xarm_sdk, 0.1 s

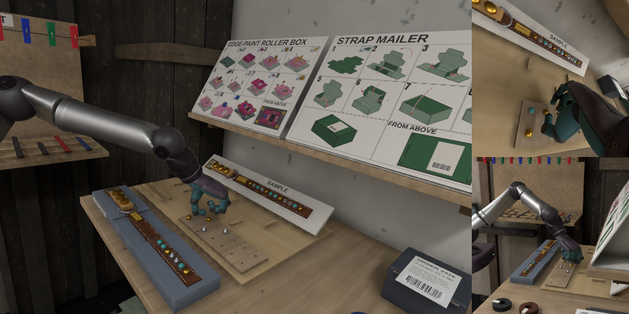R 630 -118 30, 0 0 -100, 90 -43 0, 10, tips 18 29 106, 18 65 108, 6 43 74, -10 40 66, -22 39 60. Base. Camera 207 -605 402, 69 66 -30, 71 -70 8
arm.set_servo_cartesian([630.1, -118.3, 30.2, 180.0, 0.1, 64.3])
arm.set_gripper_position(92)
arm.move_thumb(17.7, 28.9, 105.8)
arm.move_index(17.6, 65.5, 108.1)
arm.move_middle(6.4, 43.1, 74.2)
arm.move_ring(-10.1, 40.3, 65.7)
arm.move_little(-21.6, 39.2, 59.6)
base.move(0.0, 0.0, 0.0)

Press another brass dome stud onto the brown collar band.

arm.set_servo_cartesian([630.9, -118.4, 26.9, 179.8, 0.0, 64.3])
arm.set_gripper_position(95)
arm.move_thumb(17.6, 29.0, 105.8)
arm.move_index(18.1, 65.9, 107.6)
arm.move_middle(6.4, 43.2, 73.8)
arm.move_ring(-10.2, 40.2, 65.6)
arm.move_little(-20.9, 39.4, 59.1)
base.move(0.0, -0.1, 0.0)
